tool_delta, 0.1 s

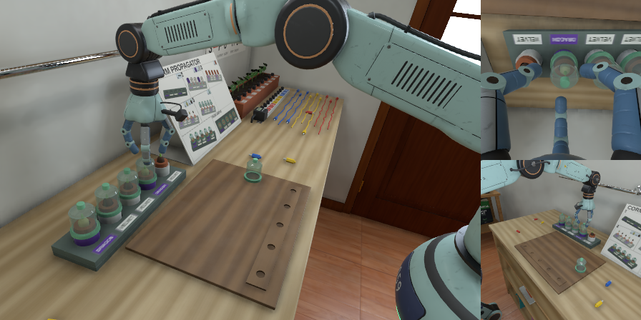R -186 359 629, 0 100 0, -75 0 -67, 55, tips 0 -36 147, 31 18 146, -31 18 146. Base. Camera 481, 5 49 87, 99 -11 0

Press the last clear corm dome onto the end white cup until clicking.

R514464481500500500501t500500500i500500500m500500500 B500500500
